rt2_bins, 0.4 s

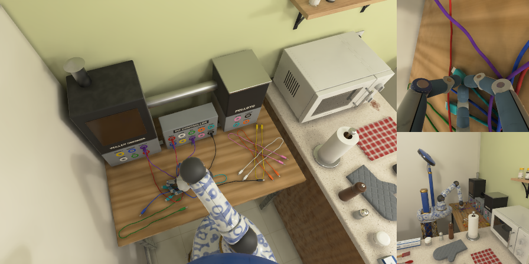R 452 212 23, 28 72 -64, -23 -60 -77, 6, tips 0 -12 144, 9 5 143, -9 5 143. Base. Camera 9 180 1335, 47 -15 -87, -32 -95 -1

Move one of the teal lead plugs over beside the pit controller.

0 127 131 121 128 128 136 219 128 128 128 128 128 128 128 128 128 128 128 128
